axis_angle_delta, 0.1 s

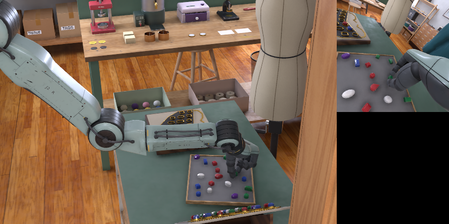R 734 -118 27, -4 11 -99, 91 41 1, 4, tips 20 39 149, 21 71 150, 8 53 89, -13 48 79. Camera 53 -1232 993, 32 81 -49, 92 -39 -3

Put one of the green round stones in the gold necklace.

position: 0.0 0.0 0.2; rotation: 0.84 -0.37 0.40 0.1; gripper: 0.0; thumb: 0.0 0.3 -0.1; index: 0.1 -0.3 -0.1; middle: 0.0 -0.1 -0.3; ring: 0.0 0.0 -0.3
